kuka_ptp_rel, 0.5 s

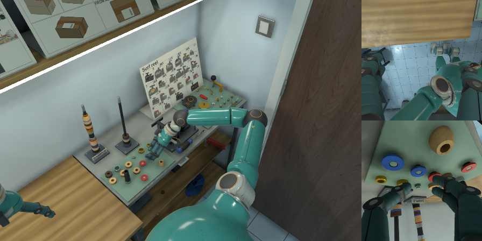R joints 89 90 -62 112 108 -47 -100, 538 -198 53, 27 56 -78, -78 61 16, 35, tips 0 -27 146, 12 26 146, -12 26 147. L joints 54 141 14 98 -32 115 -58, 293 328 396, 0 0 -100, 0 -100 0, 126, tips 0 75 145, 12 -74 147, -12 -74 147. Torso joints 355. Base. Camera -176 228 1058, 55 -46 -70, -64 -77 1

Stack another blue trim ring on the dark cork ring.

R: PTP_REL {A1 0.46, A2 -0.65, A3 -3.88, A4 -0.29, A5 -0.92, A6 3.19, A7 -0.90}
R: GRIP(26.0)
R: SET_thumb({thumb_x 0.0, thumb_y 4.0, thumb_z 0.1})
R: SET_index({index_x 0.0, index_y -4.1, index_z 0.1})
R: SET_middle({middle_x 0.0, middle_y -4.8, middle_z -0.1})
L: PTP_REL {A1 0.05, A2 0.18, A3 0.14, A4 -0.42, A5 0.08, A6 0.29, A7 -0.12}
SET_torso({t1 -1.9})
